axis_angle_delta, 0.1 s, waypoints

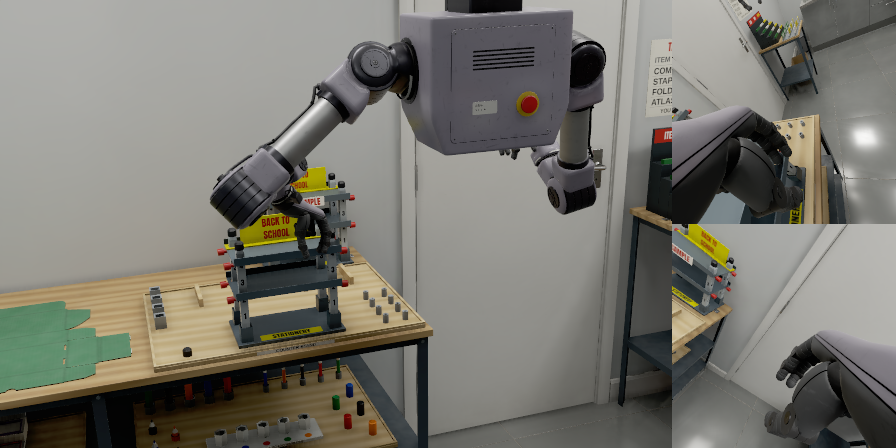R 480 -310 1250, 0 0 -100, 100 0 0, 38, tips 15 20 124, 23 73 125, 5 73 126, -11 40 66, -27 38 59. L 286 292 1112, -13 -3 -99, -51 86 4, 37, tips 15 -21 125, 23 -73 125, 5 -73 125, -11 -40 66, -27 -38 59. Base. Camera -1415 671 1738, 92 -24 -31, -26 -96 -4

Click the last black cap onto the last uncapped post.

right position: 0.0 0.0 -0.1; rotation: -0.94 -0.29 -0.18 0.1; gripper: 3.8; thumb: 0.0 0.0 0.0; index: 0.0 0.0 0.0; ring: 0.0 0.1 -0.1; little: 0.0 0.0 0.0
left position: -2.1 5.1 -5.2; rotation: 0.04 0.11 0.99 9.4; gripper: 3.8; thumb: 0.0 0.0 0.0; index: 0.0 0.0 0.0; ring: 0.0 0.0 0.0; little: 0.0 0.0 0.0
base: 0.0 0.0 0.0
